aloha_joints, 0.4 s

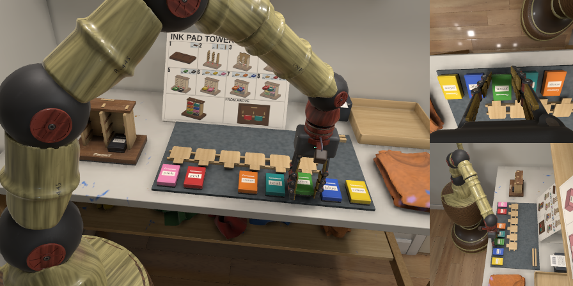R joints 36 14 29 86 0 51 -56, 511 -344 44, 0 0 -100, -34 94 0, 48. Torso joints 70. Base. Camera -203 -417 662, 74 34 -58, 43 -90 3
[0.623, 0.251, 0.505, 1.496, 0.002, 0.885, -0.970, 0.37, 0.070, 0.000, 0.000, 0.000]

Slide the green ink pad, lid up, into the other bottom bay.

[0.561, 0.132, 0.523, 1.607, 0.002, 0.874, -0.908, 0.29, 0.070, 0.000, 0.000, 0.000]
